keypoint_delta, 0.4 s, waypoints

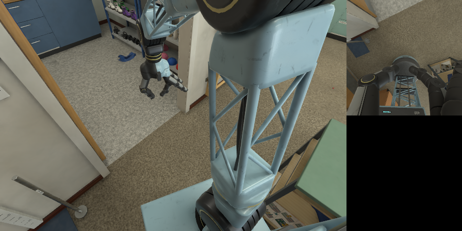R -72 528 572, 0 100 0, 94 0 34, 24, tips 0 -25 176, 30 125 157, 0 22 178, -30 125 157. Base. Head -20 50. Camera 1629, 0 77 64, 100 0 0

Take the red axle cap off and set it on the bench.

R499500500498501499506500502t500500500i500500500m500501500r500500500 B622488387
